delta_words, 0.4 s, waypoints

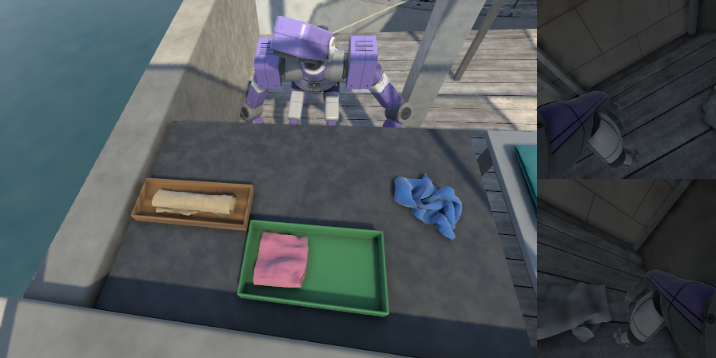R -155 1454 806, -2 100 -3, -55 -4 -83, 38, tips 15 20 124, 21 73 126, 4 73 126, -13 74 122. L 287 1370 695, -12 99 11, 15 -9 99, 39, tips 15 -20 124, 21 -74 125, 4 -74 125, -13 -74 122. Base. Camera 1647, -9 85 52, 99 11 0

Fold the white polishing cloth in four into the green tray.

R right 1 down 105 near 4 tipaway 0 open 1t500499500i500500500m500500500r500500500 L down 98 tipaway 0 open 1t500500500i500500500 B500500500
